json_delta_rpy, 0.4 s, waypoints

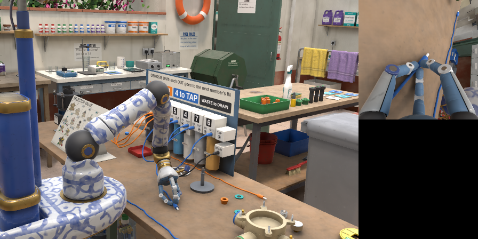R 415 -62 15, -23 -74 -63, -93 -3 37, 7, tips 0 -8 145, 12 7 147, -9 9 146. Base. Camera -477 -1169 741, 61 75 -26, 78 -62 4

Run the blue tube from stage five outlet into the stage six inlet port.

{"arm": {"position": {"x": -1.4, "y": -0.7, "z": -3.6}, "rotation": {"roll": 0.3, "pitch": 0.2, "yaw": 0.0}, "grip": 0.00, "thumb": {"thumb_x": 0.0, "thumb_y": 2.2, "thumb_z": -0.1}, "index": {"index_x": -6.6, "index_y": -3.4, "index_z": -2.7}, "middle": {"middle_x": 3.7, "middle_y": -5.5, "middle_z": -1.5}}, "base": {"forward": 0.1, "left": -0.1, "turn_left": 0.0}}
